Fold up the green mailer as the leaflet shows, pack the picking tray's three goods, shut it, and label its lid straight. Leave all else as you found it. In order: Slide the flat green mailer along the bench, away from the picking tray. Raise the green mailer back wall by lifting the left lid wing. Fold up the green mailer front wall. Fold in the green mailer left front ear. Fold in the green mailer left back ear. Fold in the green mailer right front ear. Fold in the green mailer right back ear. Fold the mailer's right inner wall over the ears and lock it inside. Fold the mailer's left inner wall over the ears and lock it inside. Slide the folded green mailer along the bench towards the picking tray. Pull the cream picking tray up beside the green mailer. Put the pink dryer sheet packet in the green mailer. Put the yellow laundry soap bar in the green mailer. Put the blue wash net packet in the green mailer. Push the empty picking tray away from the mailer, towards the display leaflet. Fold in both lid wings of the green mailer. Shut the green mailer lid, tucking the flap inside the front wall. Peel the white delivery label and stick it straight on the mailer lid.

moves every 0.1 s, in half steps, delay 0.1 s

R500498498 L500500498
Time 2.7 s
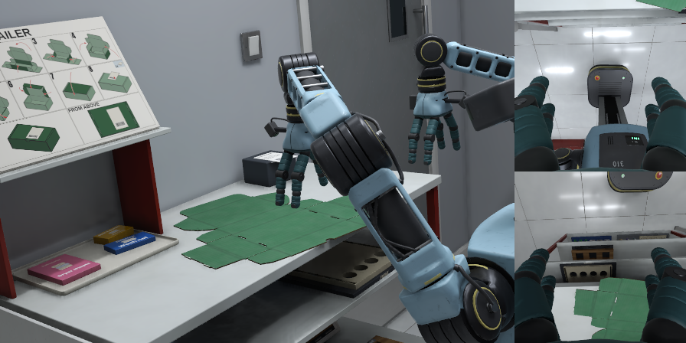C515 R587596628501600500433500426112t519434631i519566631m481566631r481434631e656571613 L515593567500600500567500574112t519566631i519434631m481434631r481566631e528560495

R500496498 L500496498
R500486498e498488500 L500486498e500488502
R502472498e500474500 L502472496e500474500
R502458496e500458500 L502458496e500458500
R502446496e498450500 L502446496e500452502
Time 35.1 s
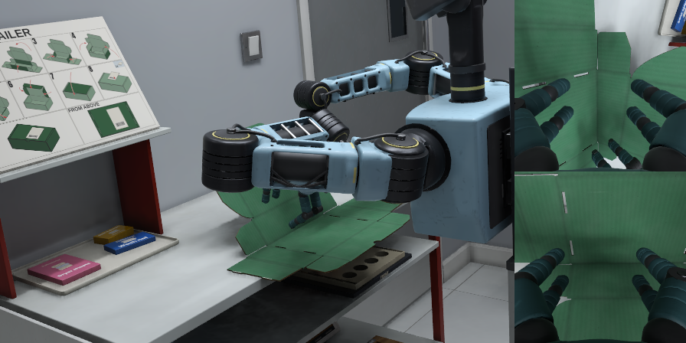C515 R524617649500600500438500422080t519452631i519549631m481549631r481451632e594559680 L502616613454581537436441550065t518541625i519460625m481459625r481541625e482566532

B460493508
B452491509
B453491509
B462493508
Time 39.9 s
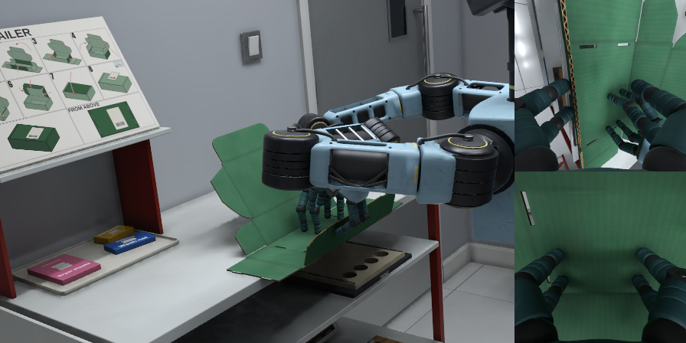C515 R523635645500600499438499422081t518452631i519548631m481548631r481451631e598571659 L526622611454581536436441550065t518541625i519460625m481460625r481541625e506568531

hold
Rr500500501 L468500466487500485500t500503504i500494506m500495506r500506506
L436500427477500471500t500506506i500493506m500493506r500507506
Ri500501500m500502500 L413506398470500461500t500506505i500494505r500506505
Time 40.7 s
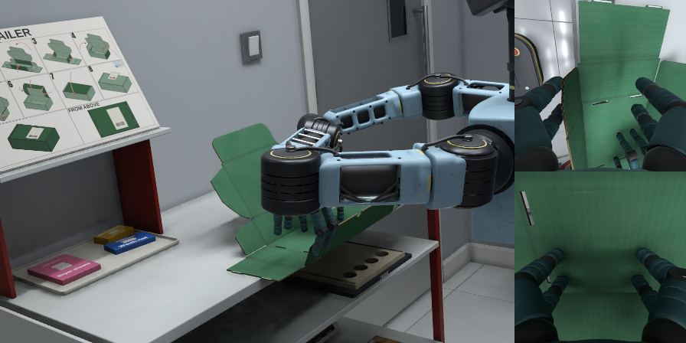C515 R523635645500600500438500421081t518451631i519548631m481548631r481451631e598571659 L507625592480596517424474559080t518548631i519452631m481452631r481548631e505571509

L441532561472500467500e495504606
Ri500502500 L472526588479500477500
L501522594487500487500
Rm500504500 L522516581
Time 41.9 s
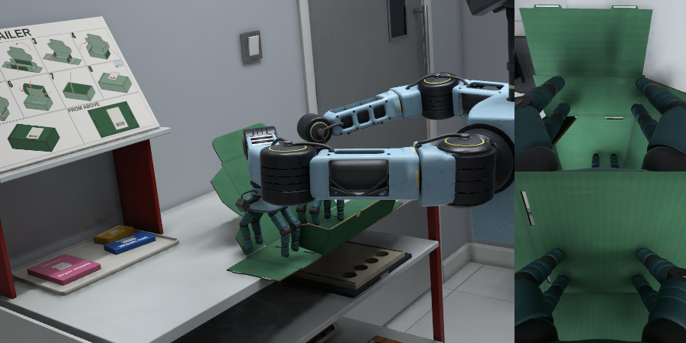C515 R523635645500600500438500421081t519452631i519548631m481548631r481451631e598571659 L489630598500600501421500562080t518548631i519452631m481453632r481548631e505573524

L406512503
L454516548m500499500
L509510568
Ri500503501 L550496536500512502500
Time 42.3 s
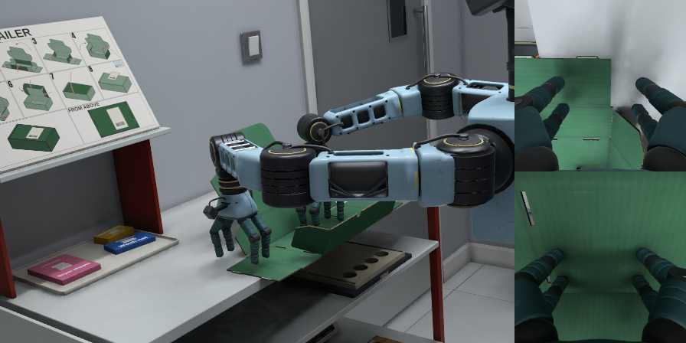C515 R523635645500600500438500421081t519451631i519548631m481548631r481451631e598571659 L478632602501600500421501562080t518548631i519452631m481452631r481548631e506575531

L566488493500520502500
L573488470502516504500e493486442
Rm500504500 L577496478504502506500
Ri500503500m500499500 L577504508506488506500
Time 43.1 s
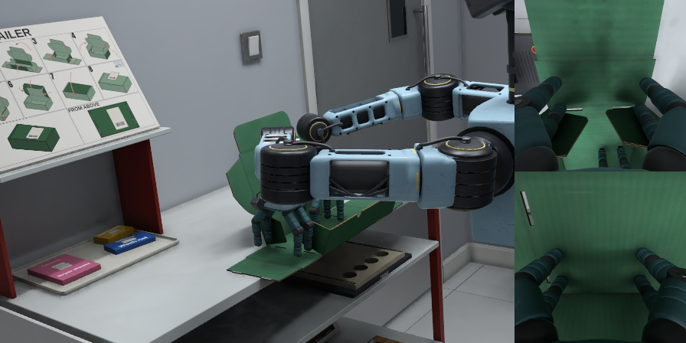C515 R523635645500600499438500421081t519451631i519548631m481550631r481451631e598572659 L500631606494600504422493562090t518553631i519448631m481448631r481553631e505573526

Ri500504500m500498500 L543508554498500496500m500496500
Rm500498500 L538506548
Rr500501500 L532506540
L521504527r500501500
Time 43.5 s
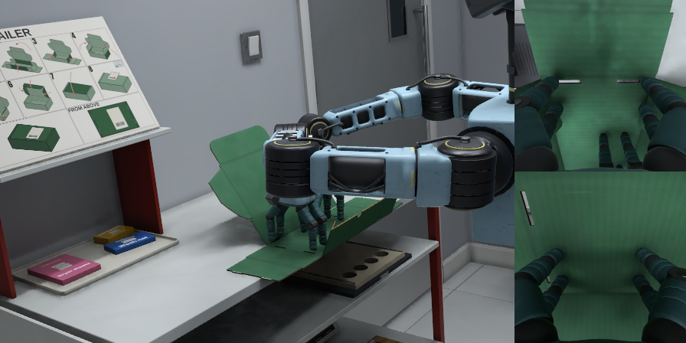C515 R523635645500600500438500421082t519450631i519548631m481549631r481451631e598572659 L508633616496600503421495561093t518554631i519445631m481444631r481558631e508573538

Rt500499499 Lr500499500
hold
L496502496r500498500
Rt500500501r500500501 L472504467m500500499
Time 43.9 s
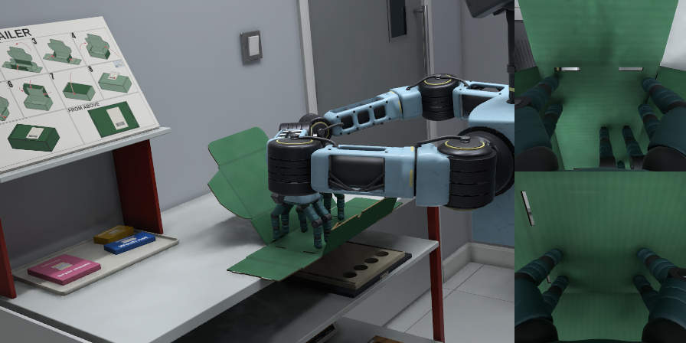C515 R523636645500600500438499421083t519450630i519549631m481550631r481452631e598572659 L510633617496600503421495562093t518554631i519445631m481444631r481557631e508574540

Rt500501501m500498501 L449502437t500494500i500505500m500503499r500496499
Rt500502501i500503501 L436488419498500498500m500504500r500496500
Rm500497501 L440466425498500496500i500505500m500505500r500495500
Ri500503501 L461424450496500494500t500497501i500504501m500505501r500496501
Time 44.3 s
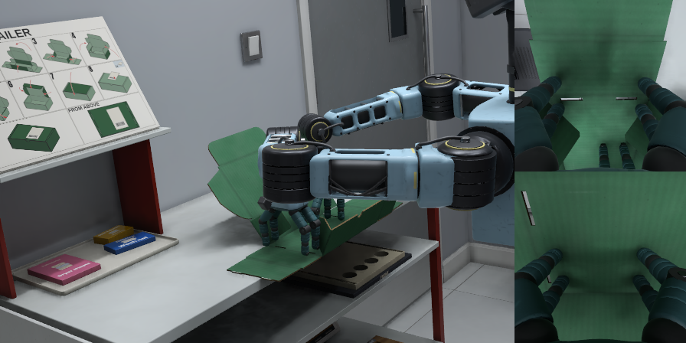C515 R523635645499600500438499421083t519450631i519549631m481549631r481452631e599572659 L500631605497600503421496562084t518549631i519450631m481448631r481552631e505573528

Rt500503500r500499501 L481392475494500494500t500493501i500510501m500512501r500489501
Rt500502500i500501500r500501501 L496408492t501500500i500501500m500502500r500498500e504458506
Rt500505501i500494501m500493501r500507501 Lt500502500
Rt500507500i500488500m500488500r500511500 L502486502498500498500
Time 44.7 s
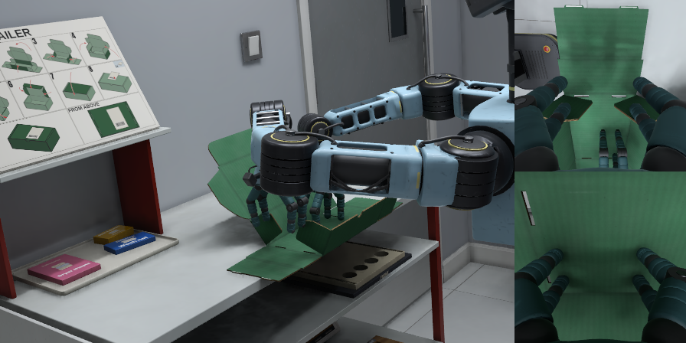C515 R523635645499600500438499421082t519451631i519549631m481549631r481452631e598571659 L498616602499600501421499562078t519547631i519454631m481453631r481547632e506567526

Rt500506500i500490500m500490500r500509500
Ri500491500m500491500r500508500 L500500502
R504516500t500503501i500495501m500496501r500504501 L500500504498496500500
R504484502t500502501i500497501m500497501r500503501 L507498514498470500500
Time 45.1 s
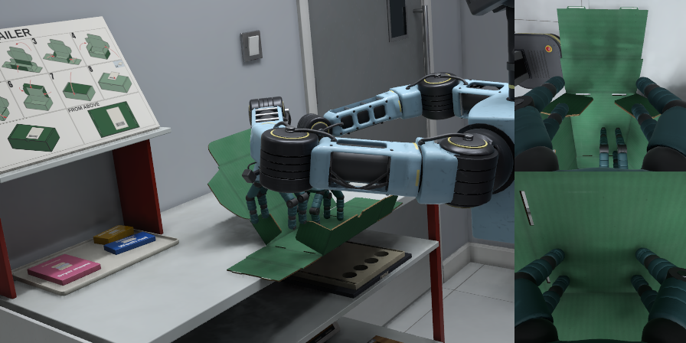C515 R523636645499600500438499421079t519452631i519548631m481547631r481453631e598571659 L498616601500600501421500562081t518548631i519452631m481452631r481548631e506567526

R506448502500496498500t500501501m500498501r500502501 L515494525500442500500
R516418509500480500500i500499500m500499500 L522490533500422500500
R533408516500460500500t500497500i500503500m500503500r500496500 L526488533500416502500
R545418528500442500500 L526488531500416502500
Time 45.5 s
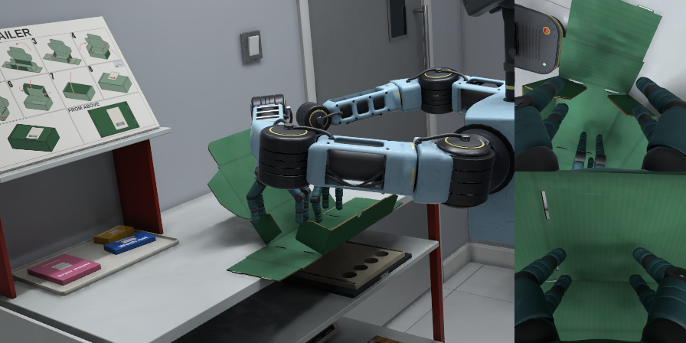C515 R525625646500600500447500415077t519453632i519546632m481546632r481454632e601566661 L500615607500600500403500525081t518548631i519452631m481451631r481549631e507566531

R537448524500452500500 L519494523500440502500
R521476513
hold
L500500498
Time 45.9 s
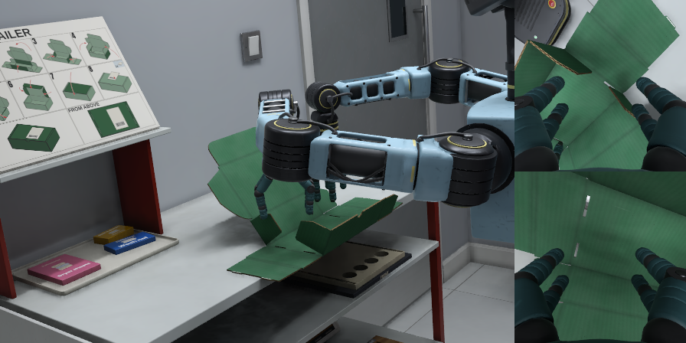C515 R530618649499600500466500406081t519451632i519548632m481548632r481451631e606563664 L503614610500600499400500499081t518548631i519452631m481451631r481549631e507565534

R502498498 L502498498500500500500
R510492501500490500500 L506498502500490500500
R520482509500478500500t500501500r500501500 L508496506500476500500
R541476516506454502500t500502500i500496500m500496500r500504500 L513494515502456500500
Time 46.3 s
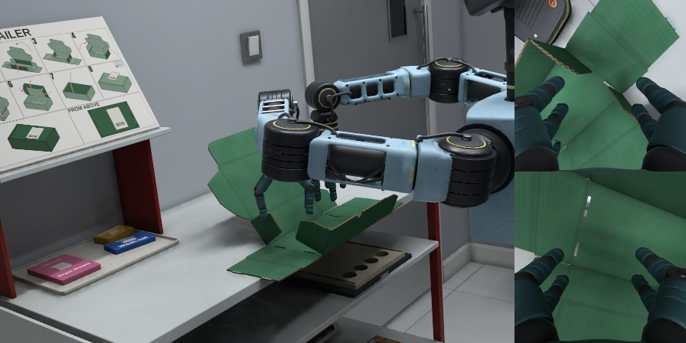C515 R530617650500600500469500405081t519451632i519548632m481548632r481451631e606563664 L503614610500600499400500496081t518548631i519452631m481451631r481549631e507565534

R563478521512432503500t500500499i500500499m500500499r500500499 L517492523502436500500
R581484522516416505500t500503500i500495500m500495500r500505500 L524492533500422500500
R591490519518410505500t500499500i500502500m500502500r500499500 L528492539500416500500
R593492513520408505500i500502500m500502500 L526498543500416500500
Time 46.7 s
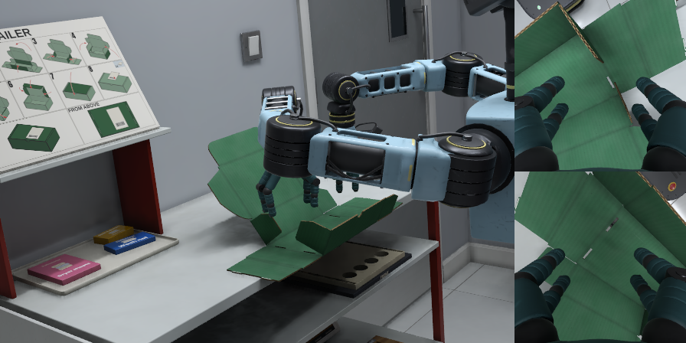C515 R543614654494600507516508402076t519453631i519545631m481545631r481454631e620561671 L506613615500600500412500452081t518548631i519452631m481451631r481549631e509564539

R590494507520408505500t500499500 L524506545500418502500
R590494499520408505500 L523528551500438502500
R592494495520408505500 L523548561
R572504498516430503500 L519572553502488500500
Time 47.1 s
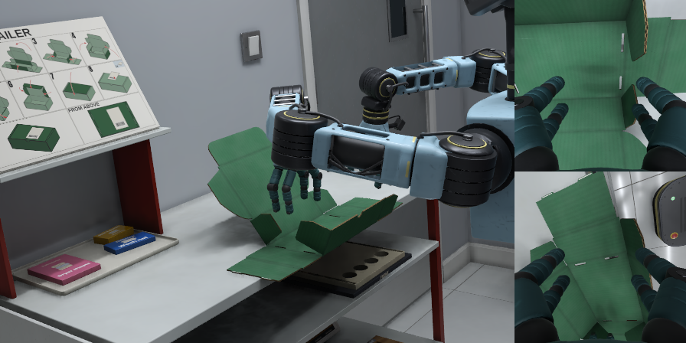C515 R556613655485598514559520422079t519452631i519548631m481548631r481453631e633562676 L510615623500600499437499423081t518548631i519452631m481451631r481549631e512564546

R542518504508460500500 L512588531
R514532509 L502590508
R503536512 L498580498
R503536512e506508502 L498562494
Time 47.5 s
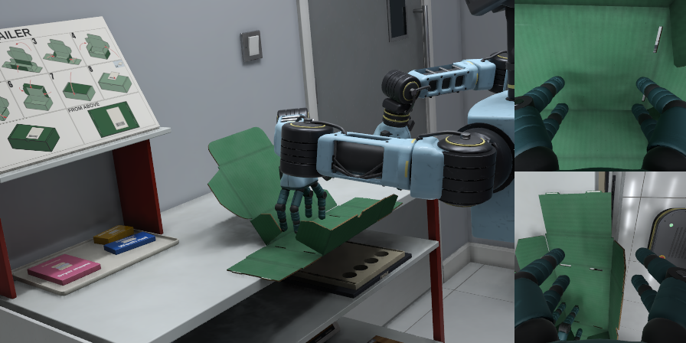C515 R563617657481597515576524440079t519452631i519548631m481548631r481453631e645565678 L511631629500600499439500421081t518548631i519452631m481451631r481549631e514572553

R505536514 L502548496
R487540525496500494500 L502530498
R458548540489500485500
R428548544481500475500
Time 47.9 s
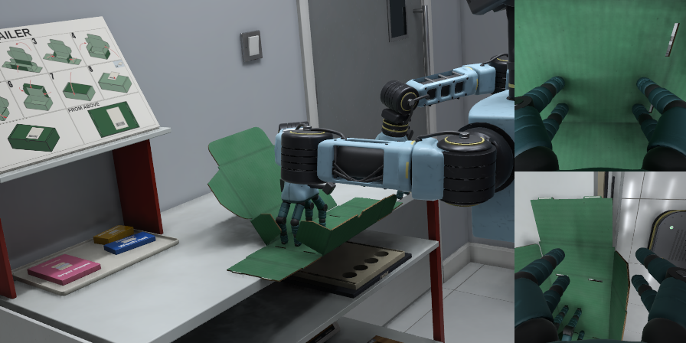C515 R563623660483598513577522440079t519452631i519548631m481548631r481453631e645566678 L511635629500600500439500421081t518549631i519452631m481452631r481549631e514573553

R408542535479500471500 Lt501499500
R404530507481500477500 Li500498500r500499500
R409522481
R426514462496500496500m500498500
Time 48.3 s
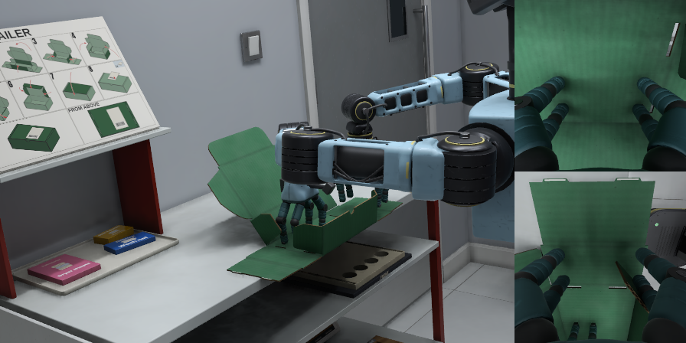C515 R547631663500600500579500439079t519452631i519548631m481549631r481453631e622570674 L511635629500600500439500421081t518549631i519452631m481452631r481549631e514574553

R444508455
R464504462m500497500 Li500498501m500499501
hold
Lr500499501
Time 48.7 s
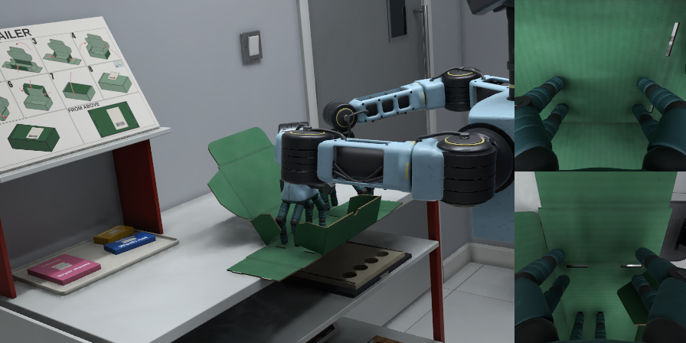C515 R539632657500600500579500439079t519452631i519548631m481547631r481453631e615571671 L511635629500600501438500421081t518549631i519452631m481452631r481549631e514574553

Lt501499501i500498501
R498500500 Li500497501r500499501
Rm500501500
Li500497500m500498500
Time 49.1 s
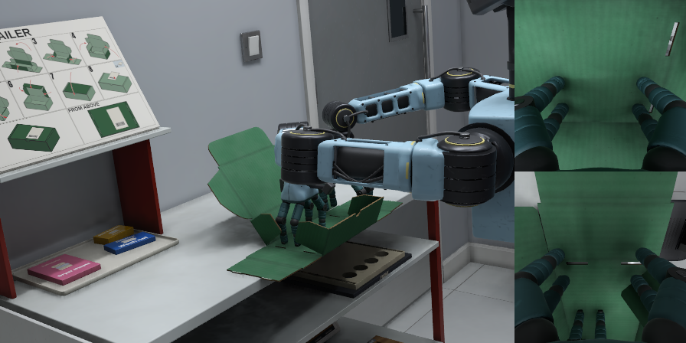C515 R539632657500600500579500439079t519452631i519548631m481547631r481453631e614571671 L511635629500600501438501421081t519549631i519452631m481452631r481549631e514574553

Lt501499500
Lr500499500
hold
R496502500m500502501 L502522498
Li500497500r500499500
Rm500502500
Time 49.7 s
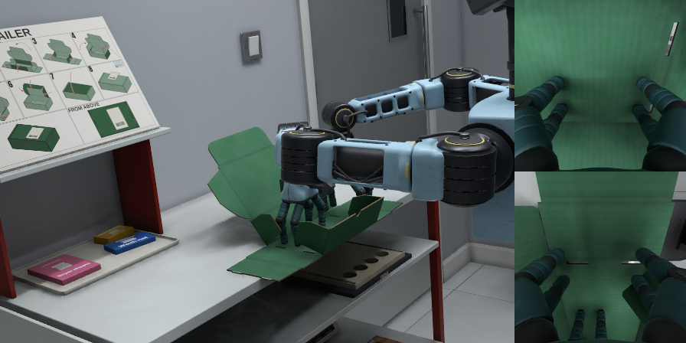C515 R539632657500600500579500439079t519452631i519548631m481548631r481453631e614571670 L511635629500600501438501421081t519548631i519451631m481451631r481549631e514574553

hold
hold
R526496543
R550492586
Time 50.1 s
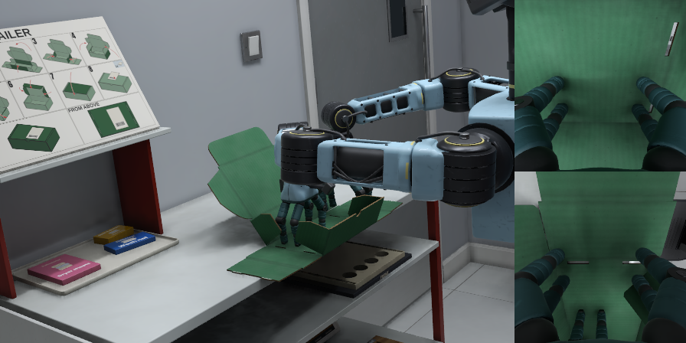C515 R539632658500600500579500439079t519452631i519548631m481548631r481453631e615571671 L511635629500600501438501421081t519548631i519451631m481451631r481548631e514574553

R568488619 Lm500499500
R562490623m500499500
R522504613m500499500e512498505 Lt500500501
R477518591e463506488 Lr500499501
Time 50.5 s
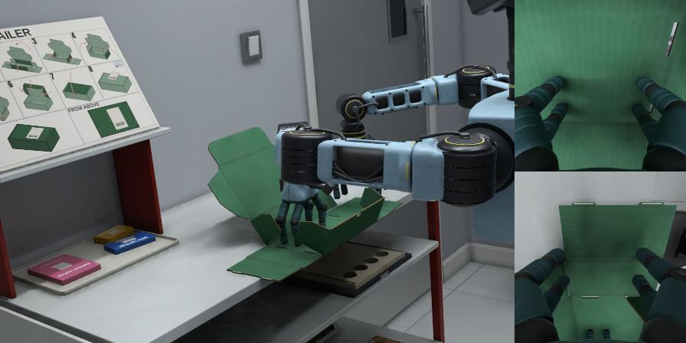C515 R549630677499600500579501439079t519452631i519548631m481549631r481453631e625571675 L511635629500600501438501421081t519549631i519452631m481451631r481549631e514574553

R442520535 Lm500499500
R437510479
R477494445502488500500
R521484439502480502500
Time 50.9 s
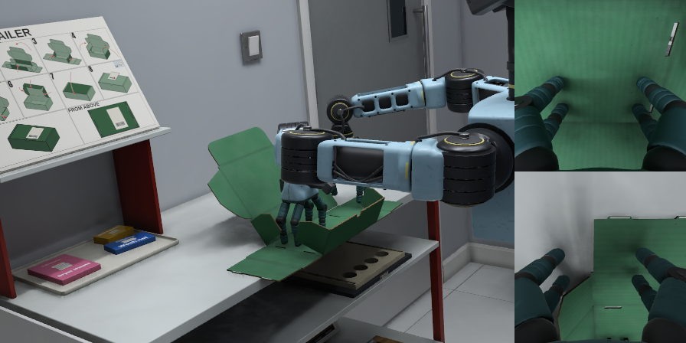C515 R541632680500600500580500440079t519452631i519548631m481548631r481452631e617572672 L511635629500600500439500421081t519549631i519452631m481451631r481549631e514573553

R545484436504484504500
R538492428506498508500
R510502423507510510500 Lt500499500i500496500
R482506423504516508500t500493500i500507500m500506500r500494500
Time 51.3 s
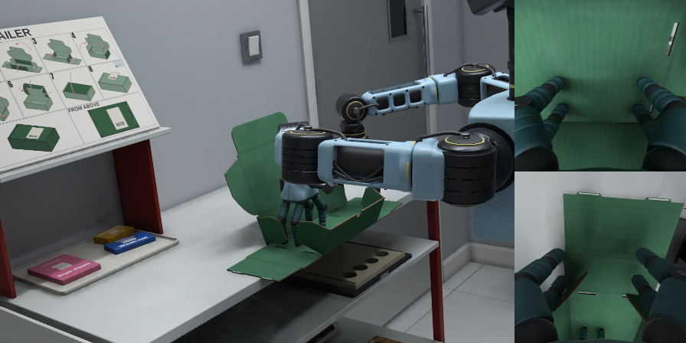C515 R547630670496600503583505444079t519452631i519548631m481548631r481451631e624570675 L511635629500600500439500421081t519549631i519452631m481452631r481549631e514574553

R462508428502512504500t500492500i500508500m500508500r500491500
R454508432m500508500r500490500
R455508440498502498500m500506500r500493500 Lr500499500
R457510446r500496500
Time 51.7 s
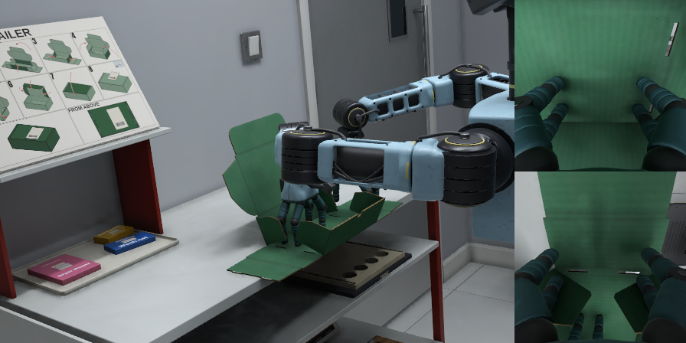C515 R541631657494600505578508438094t519445631i519555631m481556631r481442631e618570672 L511635629500600500439500421081t519549631i519452631m481451631r481549631e514574553

R462508452496500496500r500497499 Li500495500
R468508462m500502499r500499499
R481506475
Rr500500499
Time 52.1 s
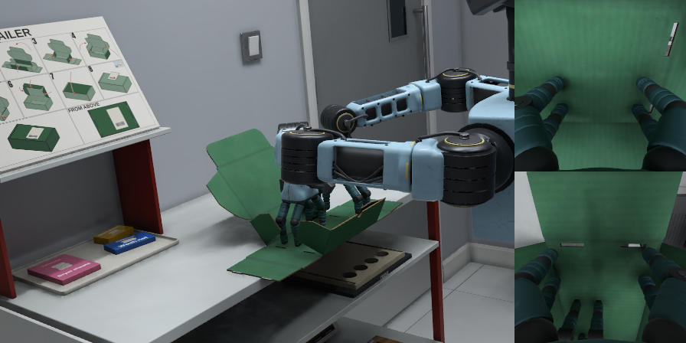C515 R535633649496600503579505438095t519444631i519555631m481557631r481441631e610571668 L511635629500600500439500421081t519548631i519451631m481451631r481548631e514574553

Rr500501500
R504500506r500501500
R526502533r500501500
R551502563t500505500i500495500m500494500r500507500
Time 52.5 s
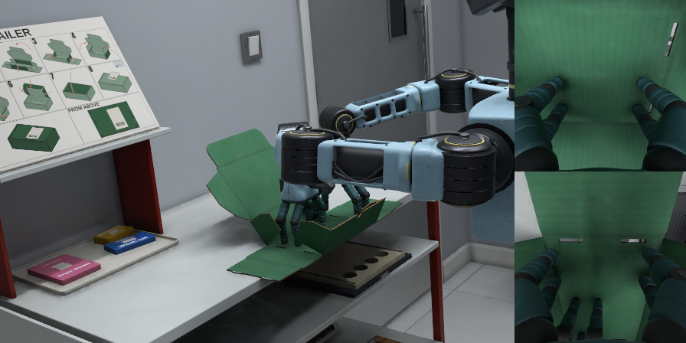C515 R536633650496600503579505438095t519444631i519555631m481557631r481442631e612571669 L511635629500600500439500421081t519548631i519451631m481451631r481548631e514574553

R564490581498500498500t500511500i500489500m500488500r500513500
R562468575498500496500t500511499i500489499m500487499r500513499
R541424550496500494500t500511492i500489493m500488492r500513491e537464510
R521392523496500492500t500511487i500488487m500488487r500511489
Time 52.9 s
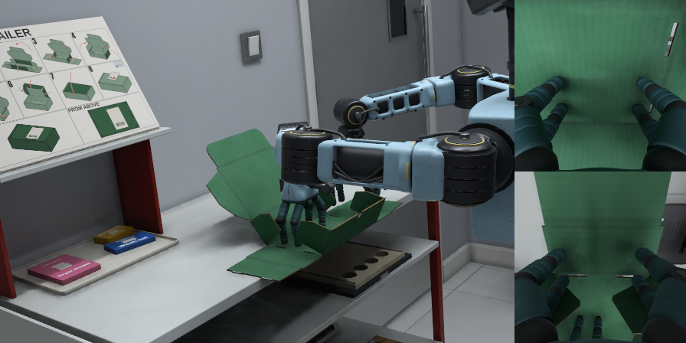C515 R545629662496600502579504438075t519455631i519546631m481546630r481454630e621570674 L511635629500600500439500421081t519548631i519451631m481451631r481548631e514574553

R506408506496500492500t500508499i500489501m500488500r500512499
Rt500500498i500499496m500498495r500503494
R500486500t500502499i500496499m500496499r500505499
Rt500511494i500483493m500484493r500516494
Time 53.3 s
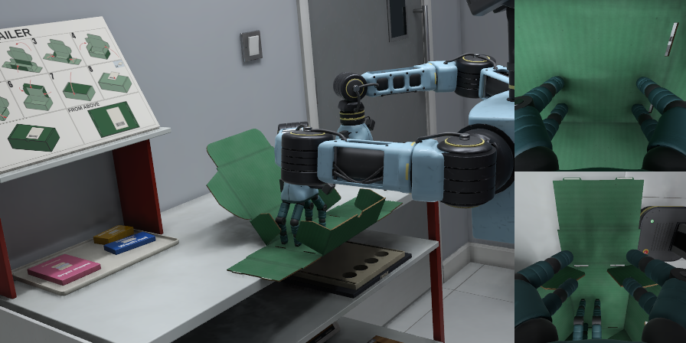C515 R547616664500600500579500438058t519463623i519537624m481536623r481465622e623564673 L511635629500600500439500421081t519548631i519451631m481451631r481548631e514574553

R498500500500500500500t500502498i500498499m500500499r500500499 Lr500500501
R496500500500496500500t500504498i500493497m500493497r500507496
R486500503502474500500t500504490i500499489m500499490r500501490 Lm500500499
R476502505502448500500t500506489i500497488m500496489 Lt500500501m500500499
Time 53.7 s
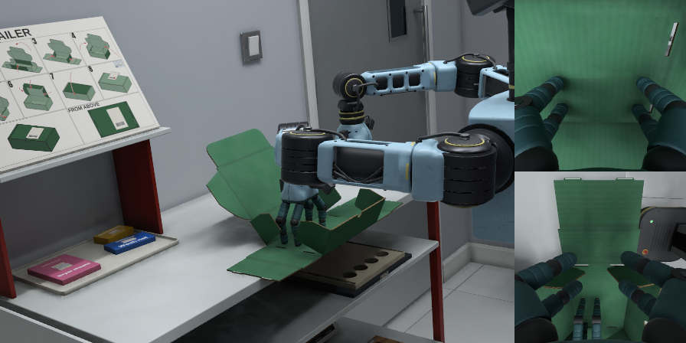C515 R547616664500600500581500442041t519470618i519527620m481527618r481473618e622564673 L511635629500600500439500421081t519549631i519452631m481451631r481549631e514574553

R468502506504430500500t500502494i500501494m500501495r500496498 Lt500500501m500500499
R464502506504424502500t500504498i500496498m500494496r500506496 Lt500499500m500500501
R464500506504422502500t500501499i500499498m500500498r500501498 Lt500500499m500500501
R464500506504422502500t500504498i500495497m500495497r500506497
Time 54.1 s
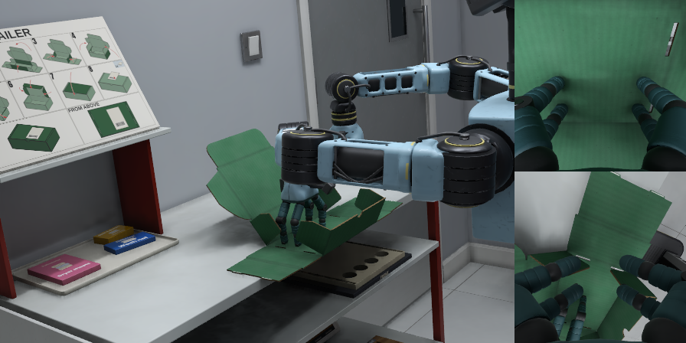C515 R541616665499600502598501483033t519475611i519525612m481524611r481476611e617565671 L511635629500600500439500421081t519549631i519452631m481451631r481549631e514574553

R464502506504424500500t500507495i500489493m500490494r500510494
R464502506504424502500t500500499i500500499m500499499r500501499
R464502506504422502500t500496501i500504500m500504501r500496500
R464502508504422502500t500495502 Li500494500
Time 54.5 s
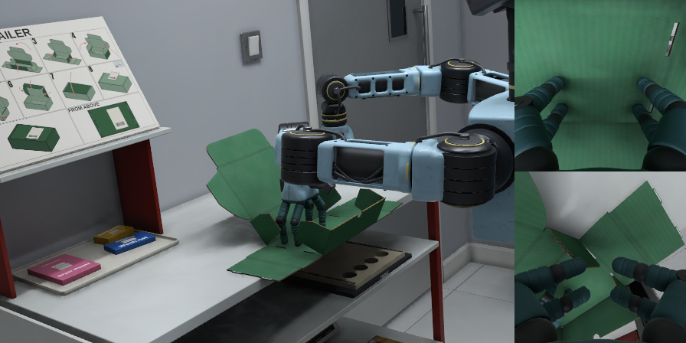C515 R535616666497600504596501529028t519477609i519521609m481521609r481479609e612566669 L511635629500600501439500421081t519549631i519452631m481451631r481549631e514574553

R464502506504422500500
R464502506504424502500 Lr500499500
R468504506504434502500
R474510505502446502500m500501500 Lm500501500
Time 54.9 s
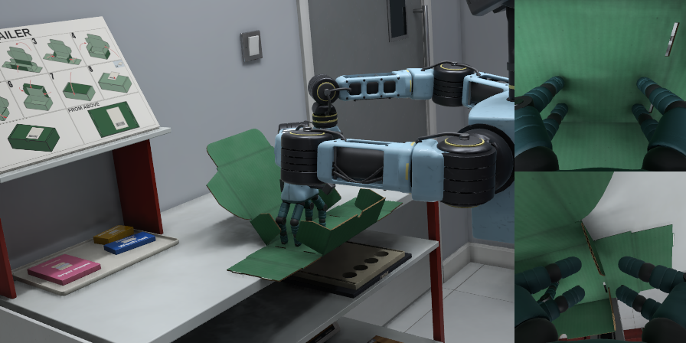C515 R528616667495600504572501569034t519475610i519525610m481525610r481475610e607567666 L511635629500600501439501421081t519549631i519451631m481451631r481548631e514574553

R484520503502466500500 Lt500500501
R494528502t500504499i500496499m500496499r500504499 Lr500500501
R498532502m500496499
R500532500t500504499i500495499m500496499r500504499
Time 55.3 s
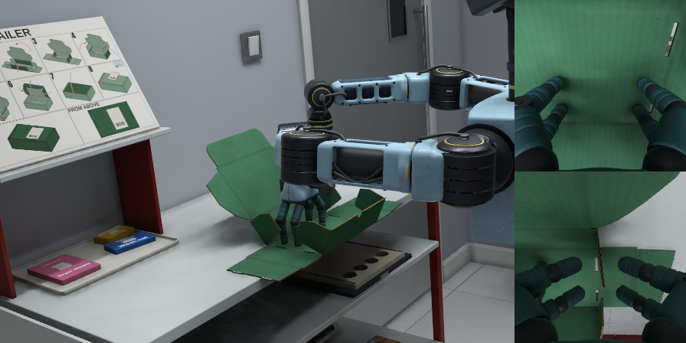C515 R526620667495600504561500579029t519477609i519523609m481523609r481477609e606569665 L511635629500600500439500421081t519549631i519452631m481451631r481549631e514574553

R500534500t500505500i500495500m500495500r500505500
R500534500t500505500i500495500m500495500r500505500
R500528500t500505500i500495500m500495500r500505500
R500520500t500505500i500495500m500495500r500505500
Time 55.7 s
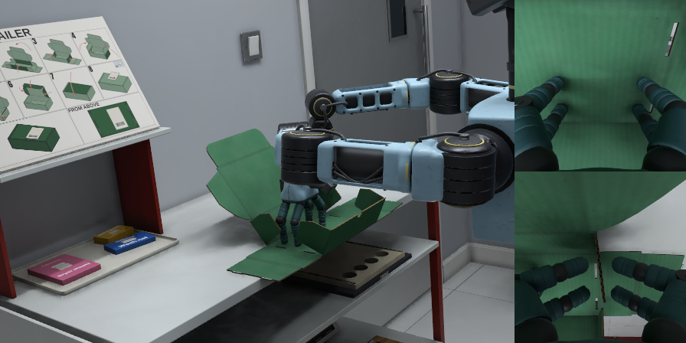C515 R526626667495600504562500579018t519483609i519517609m481518609r481482609e606571665 L511635629500600500439500421081t519549631i519452631m481451631r481549631e514574553

R500512500t500505500i500495500m500495500r500505500 Lm500502500
Rt500505500i500495500m500495500r500505500
Rt500505500i500495500m500495500r500505500
Rt500505500i500495500m500495500r500505500 Lt500499500
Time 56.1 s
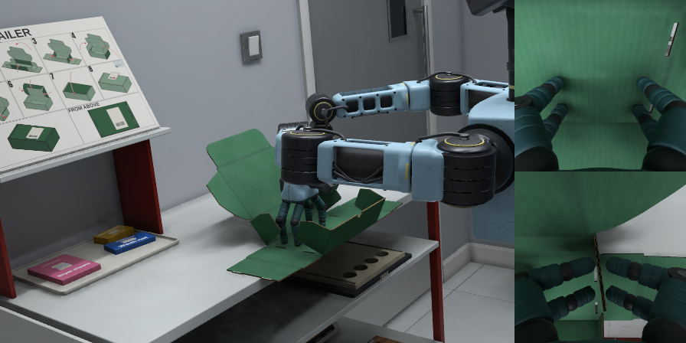C515 R526627667495600504562500579008t519488609i519512609m481513609r481487609e606572665 L511635629500600500439500421081t519549631i519452631m481452631r481549631e514574553

Rt500505500i500495500m500495500r500505500
Rt500499500i500495500m500500499r500505500
Ri500495500m500501499r500505500
Rt500503498i500498498m500496497r500502498 L502520498
